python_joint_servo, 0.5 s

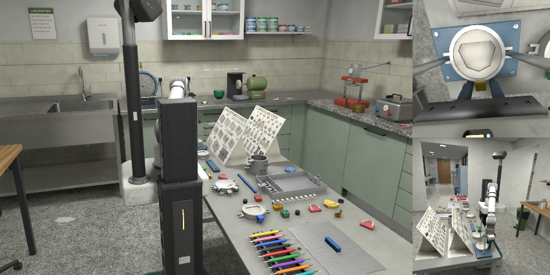R joints 18 64 65 0 51 72, 713 -219 39, 0 -1 -100, -100 -1 0, 35. Torso joints 558. Base. Camera -1271 205 713, 92 -26 -30, -27 -96 0
arm.servo_j([0.321, 1.125, 1.128, -0.008, 0.888, 1.250])
arm.gripper.move(0.035)
torso.move(0.558)
base.move(0.000, 0.000, 0.000)

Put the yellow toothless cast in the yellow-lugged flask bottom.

arm.servo_j([0.320, 1.080, 1.151, -0.008, 0.910, 1.252])
arm.gripper.move(0.036)
